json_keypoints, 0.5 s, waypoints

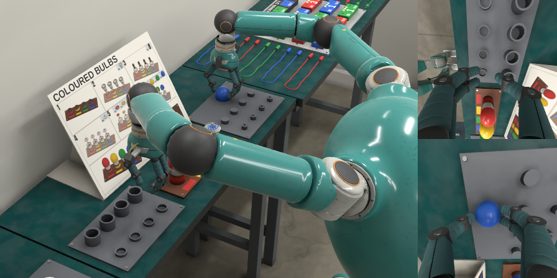R 618 -358 28, 1 1 -100, -100 2 -1, 41, tips 0 -30 146, 12 28 147, -12 28 147. L 531 234 107, -1 0 -100, 100 -2 -1, 26, tips 0 22 146, 12 -21 147, -12 -21 146. Base. Camera -173 1337 1143, 36 -74 -57, -89 -45 2
{"right": {"points": [616.3, -359.1, 147.7, 648.2, -359.0, 28.1, 587.4, -357.9, 27.3], "thumb": [0.0, -29.7, 145.8], "index": [11.5, 28.1, 146.7], "middle": [-11.5, 28.4, 146.8]}, "left": {"points": [532.5, 233.4, 227.0, 554.2, 233.4, 106.8, 508.7, 234.3, 107.2], "thumb": [0.0, 22.0, 146.0], "index": [11.5, -20.7, 146.7], "middle": [-11.5, -20.6, 146.3]}, "base": [0.0, 0.0, 0.000]}

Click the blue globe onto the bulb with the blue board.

{"right": {"points": [602.1, -316.7, 191.9, 625.3, -316.5, 72.2, 581.8, -315.7, 71.6], "thumb": [0.0, -6.0, 137.7], "index": [11.5, 9.9, 141.6], "middle": [-11.5, 10.5, 141.6]}, "left": {"points": [532.5, 233.4, 226.9, 554.6, 233.4, 106.7, 508.4, 234.3, 107.1], "thumb": [0.0, 22.1, 146.0], "index": [11.5, -21.6, 146.6], "middle": [-11.5, -20.8, 146.3]}}
